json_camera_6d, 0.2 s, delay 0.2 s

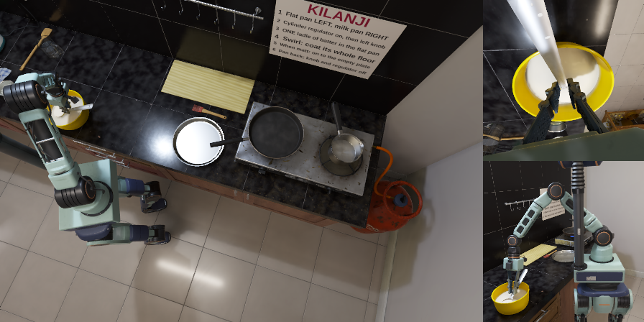R -872 -263 1475, -28 26 92, -7 95 -29, 19. Base. Camera 2244, 0 -29 -96
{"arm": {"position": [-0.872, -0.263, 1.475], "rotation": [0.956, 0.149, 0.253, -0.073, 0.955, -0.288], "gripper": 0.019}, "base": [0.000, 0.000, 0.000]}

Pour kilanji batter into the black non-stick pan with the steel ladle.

{"arm": {"position": [-0.871, -0.269, 1.457], "rotation": [0.938, 0.165, 0.305, -0.073, 0.954, -0.291], "gripper": 0.000}, "base": [0.000, 0.000, 0.000]}
